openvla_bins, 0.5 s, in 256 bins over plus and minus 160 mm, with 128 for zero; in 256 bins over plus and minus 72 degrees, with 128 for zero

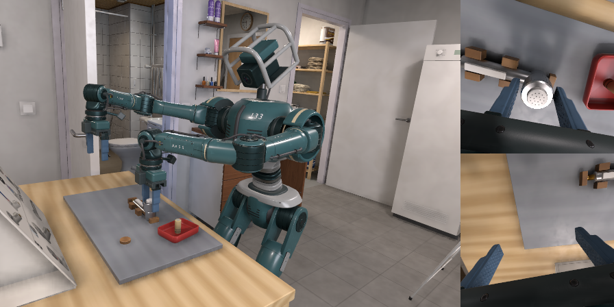R -469 0 1090, -7 97 23, 71 21 -67, 110. L -249 159 965, -7 97 25, 65 23 -72, 52. Base. Camera 467, 7 -97 -24

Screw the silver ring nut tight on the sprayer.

128 128 128 128 128 128 255 128 128 128 135 32 104 121 128 128 128
